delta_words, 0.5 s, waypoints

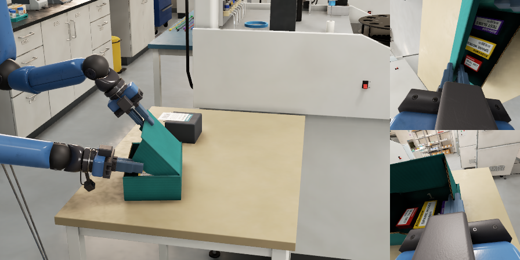R -162 644 1363, 98 17 4, 4 -1 -100, 2. L -147 569 1506, 62 78 4, -78 62 -4, 13. Base. Camera 746, 0 37 93, 100 1 0

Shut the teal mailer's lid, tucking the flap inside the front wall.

R left 1 away 1 tipaway 1 ccw 1 close 2 L left 1 down 3 tipaway 0 open 23 B500500500
